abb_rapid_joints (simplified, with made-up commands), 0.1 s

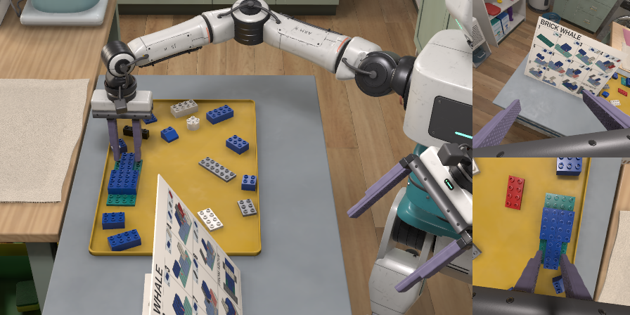R joints 27 98 -41 59 -77 82 -65, 276 -744 49, 0 0 -100, 47 -88 0, 37. L joints 108 21 -75 86 96 -73 43, 541 -53 323, 38 -53 -76, -51 -81 30, 128. Torso joints 342. Base. Camera 1401 172 1185, -68 -38 -62, -49 87 1
T_ROB_R: MoveAbsJ [26.7,98.4,-40.6,58.9,-76.7,82.3,-64.6], v10, fine, tool0;
T_ROB_R: g_MoveTo 37.5;
T_ROB_L: MoveAbsJ [107.9,21.2,-74.9,85.7,95.6,-73.0,43.0], v10, fine, tool0;
T_ROB_L: g_MoveTo 128.0;
Set_torso [342.4];
Set_base [0.0,0.0,0.0];

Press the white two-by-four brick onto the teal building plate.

T_ROB_R: MoveAbsJ [28.1,104.9,-51.3,62.9,-67.8,76.8,-71.4], v500, fine, tool0;
T_ROB_R: g_MoveTo 75.5;
T_ROB_L: MoveAbsJ [107.9,21.2,-74.9,85.8,95.6,-73.0,43.1], v10, fine, tool0;
